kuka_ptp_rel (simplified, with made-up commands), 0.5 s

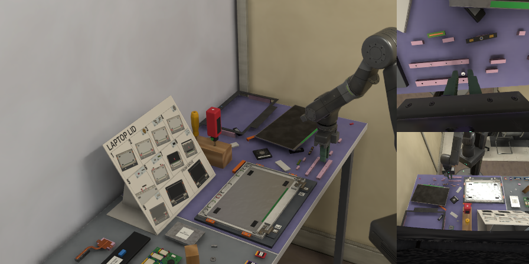R joints -23 35 99 0 46 -15, 484 109 27, 0 0 -100, 62 -79 0, 18. Torso joints 428. Base. Camera -906 1013 1142, 82 -25 -52, -33 -94 -7

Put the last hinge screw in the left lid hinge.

PTP_REL {A1 -0.03, A2 0.88, A3 0.16, A4 -0.01, A5 -1.00, A6 0.04}
